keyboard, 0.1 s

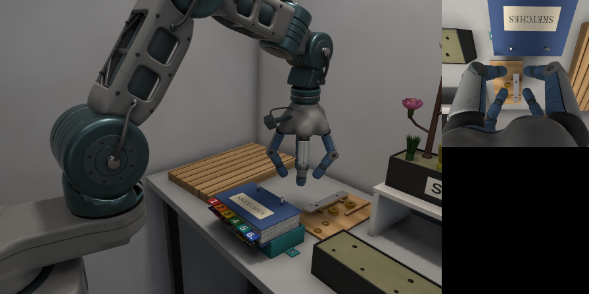R 170 332 687, 0 100 1, 17 -1 98, 52, tips 0 -35 158, 36 0 158, 0 35 157, -36 0 157. Base. Camera 471, -1 37 93, 100 2 0

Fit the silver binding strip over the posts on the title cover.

B 22 0 0.0
